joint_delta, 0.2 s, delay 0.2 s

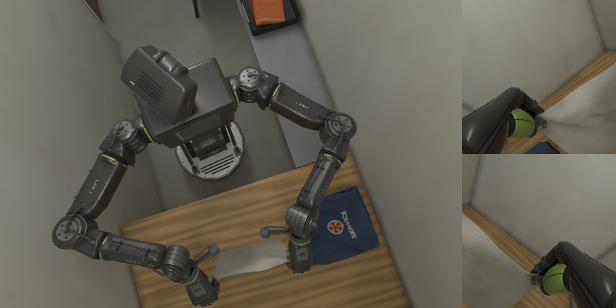R joints 112 45 -99 101 64 -61 66, 595 -158 374, 25 11 -96, 97 2 26, 0, tips 16 38 125, 22 50 126, 5 45 124, -13 47 122, -28 49 109. L joints 103 35 -89 90 64 -60 50, 626 100 372, 25 -9 -96, -94 23 -26, 0, tips 17 -42 125, 24 -53 126, 6 -47 126, -13 -47 122, -28 -49 109. Torso joints 444. Base. Camera 323 18 1218, -11 5 -99, 41 91 0

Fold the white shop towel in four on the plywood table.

R494483495480484494506501t504538480i497478490m500493496r500500500l500500500 L491491501472505515477500t503463480i495521490m499511494r500500500l500499500
